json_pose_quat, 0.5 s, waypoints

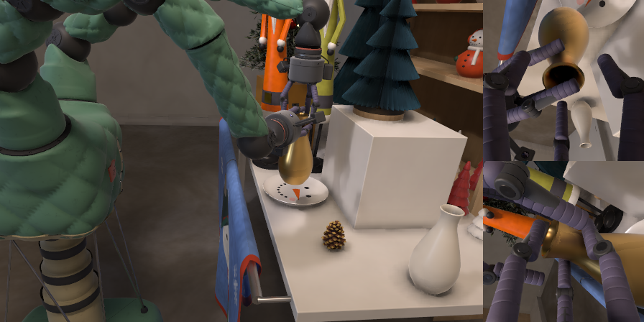R 669 -47 276, 59 80 -5, 68 -53 -50, 43. L 669 -49 289, 0 0 -100, 59 81 0, 77. Camera 415 -919 538, 11 91 -40, 99 -10 5
{"right": {"position": [0.669, -0.047, 0.276], "rotation": [0.459, -0.710, -0.147, -0.513], "gripper": 0.043}, "left": {"position": [0.669, -0.049, 0.289], "rotation": [0.000, -0.311, -0.950, -0.001], "gripper": 0.077}}

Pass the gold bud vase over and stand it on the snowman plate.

{"right": {"position": [0.669, -0.047, 0.277], "rotation": [0.460, -0.710, -0.147, -0.513], "gripper": 0.034}, "left": {"position": [0.669, -0.048, 0.289], "rotation": [-0.001, -0.311, -0.950, 0.002], "gripper": 0.003}}
